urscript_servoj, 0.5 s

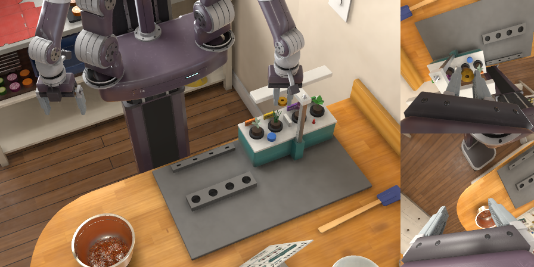R joints 50 -18 13 140 0 44 -25, 182 -334 371, 0 0 -100, 42 91 0, 94. L joints 15 7 21 112 1 40 139, 376 271 321, 0 -1 -100, -42 -91 1, 28. Torso joints 938. Base. Camera 1324 -329 1519, -60 21 -77, 38 92 -5
servoj([0.8720, -0.3077, 0.2302, 2.4433, -0.0006, 0.7721, -0.4395]) # right
rq_move(0) # right
servoj([0.2596, 0.1303, 0.3711, 1.9510, 0.0130, 0.6921, 2.4334]) # left
rq_move(178) # left
set_torso([0.938])
set_base([0.000, 0.000, 0.0000])

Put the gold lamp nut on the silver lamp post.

servoj([0.4022, 0.1470, 0.2895, 1.8468, -0.0001, 0.8660, 2.6508]) # left
rq_move(255) # left
